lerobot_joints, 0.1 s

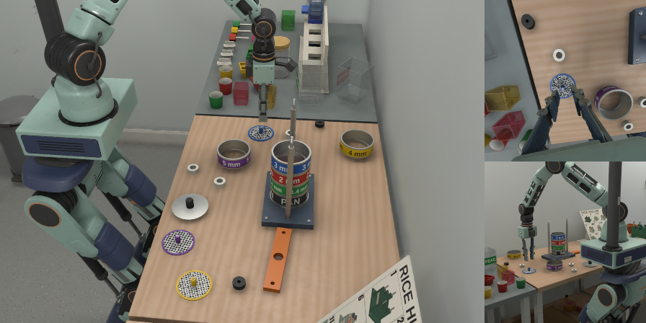R joints -55 45 -33 103 35 42 -3, 455 247 89, -1 0 -100, 11 -99 0, 30. Torso joints 354. Base. Camera 568 -1011 934, -11 76 -64, 99 12 -2
{"j1.pos": -55.2, "j2.pos": 45.5, "j3.pos": -33.1, "j4.pos": 103.3, "j5.pos": 35.2, "j6.pos": 42.4, "j7.pos": -3.3, "grip.pos": 22, "t1.pos": 353.6, "forward.pos": 0.0, "left.pos": 0.0, "turn_left.pos": 0.0}

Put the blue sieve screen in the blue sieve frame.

{"j1.pos": -54.3, "j2.pos": 47.4, "j3.pos": -30.3, "j4.pos": 103.5, "j5.pos": 35.9, "j6.pos": 39.2, "j7.pos": -6.3, "grip.pos": 22, "t1.pos": 353.8, "forward.pos": 0.0, "left.pos": -0.1, "turn_left.pos": 0.0}
